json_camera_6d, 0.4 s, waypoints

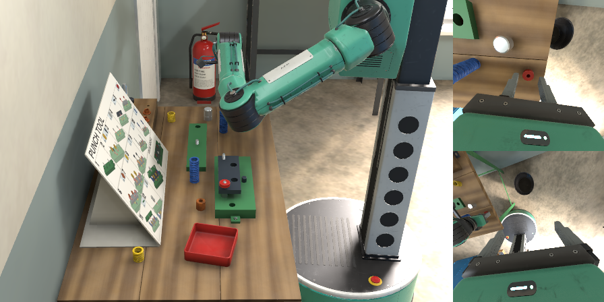R 19 -558 2060, -2 85 53, 8 -53 84, 110. L 5 -163 1990, -2 85 53, 9 -53 84, 43. Base. Camera 962, 2 -85 -53
{"right": {"position": [0.019, -0.558, 2.060], "rotation": [-0.997, -0.056, 0.059, 0.080, -0.529, 0.845], "gripper": 0.110}, "left": {"position": [0.005, -0.163, 1.990], "rotation": [-0.996, -0.060, 0.064, 0.086, -0.529, 0.844], "gripper": 0.043}, "base": [0.000, 0.000, 0.000]}

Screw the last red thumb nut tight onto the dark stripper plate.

{"right": {"position": [0.019, -0.558, 2.060], "rotation": [-0.997, -0.057, 0.058, 0.080, -0.530, 0.844], "gripper": 0.110}, "left": {"position": [0.005, -0.143, 2.002], "rotation": [-0.996, -0.061, 0.064, 0.087, -0.529, 0.844], "gripper": 0.043}, "base": [0.000, 0.000, 0.000]}
